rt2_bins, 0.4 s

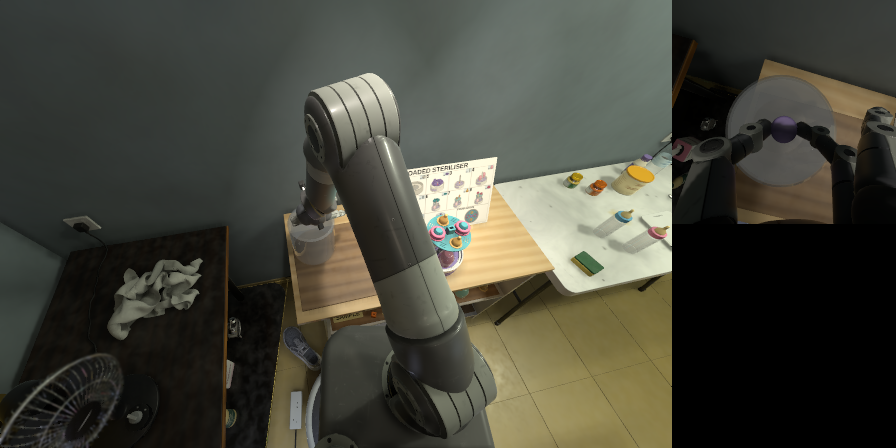R 604 257 229, 45 18 -88, 43 -90 4, 29, tips 0 -27 175, 30 112 167, 0 25 177, -30 117 163. Camera 12 158 1034, 57 1 -82, 1 -100 0

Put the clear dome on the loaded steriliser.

0 128 128 148 128 128 128 232 128 126 129 128 125 131 128 130 130 128 120 133
